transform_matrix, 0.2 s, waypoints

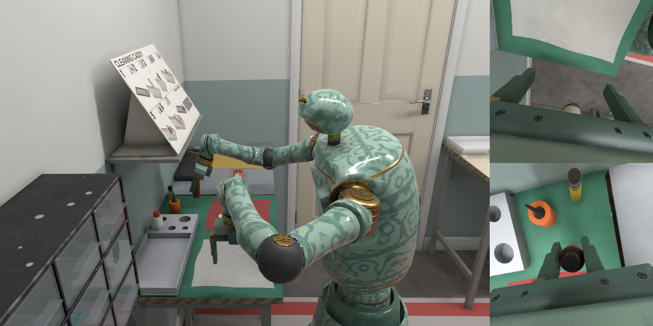R 645 -319 90, 41 -1 -91, 0 -100 2, 32. L 434 208 125, 0 0 -100, -100 -1 0, 110. Base. Camera 362 1092 788, 4 -92 -39, -100 -4 -3
right matrix: 0.913 0.003 0.408 0.645 0.010 -1.000 -0.014 -0.319 0.408 0.017 -0.913 0.090; gripper: 0.032
left matrix: 0.009 -1.000 -0.003 0.434 -1.000 -0.009 -0.005 0.208 0.005 0.003 -1.000 0.125; gripper: 0.110
base: 0.000 0.000 0.000

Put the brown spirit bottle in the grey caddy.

right matrix: 0.911 0.004 0.412 0.665 0.010 -1.000 -0.013 -0.274 0.412 0.016 -0.911 0.090; gripper: 0.026
left matrix: 0.009 -1.000 -0.004 0.433 -1.000 -0.009 -0.006 0.208 0.006 0.004 -1.000 0.125
